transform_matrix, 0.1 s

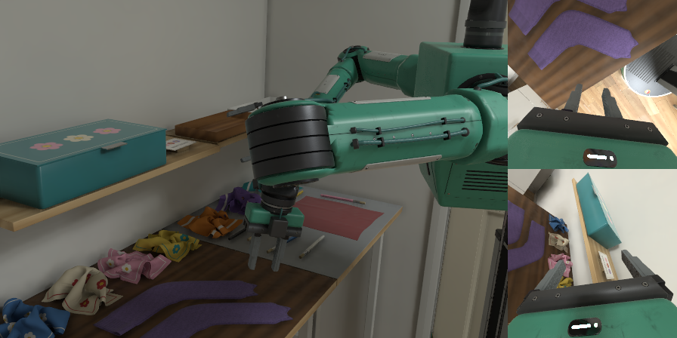R 566 -175 365, 86 46 -21, 36 -25 90, 110. L 459 151 183, 16 6 -99, -92 -34 -17, 39. Base. Camera 365 1135 689, 12 -95 -30, -99 -13 3
right matrix: -0.362 0.355 0.862 0.566 0.851 -0.251 0.461 -0.175 0.380 0.900 -0.212 0.365; gripper: 0.110
left matrix: 0.346 -0.925 0.158 0.459 -0.938 -0.341 0.060 0.151 -0.002 -0.169 -0.986 0.183; gripper: 0.039
base: 0.000 0.000 0.000

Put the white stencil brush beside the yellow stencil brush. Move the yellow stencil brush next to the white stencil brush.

right matrix: -0.309 0.360 0.880 0.565 0.868 -0.270 0.416 -0.181 0.388 0.893 -0.229 0.356
left matrix: 0.346 -0.925 0.158 0.459 -0.938 -0.341 0.061 0.150 -0.003 -0.170 -0.985 0.183
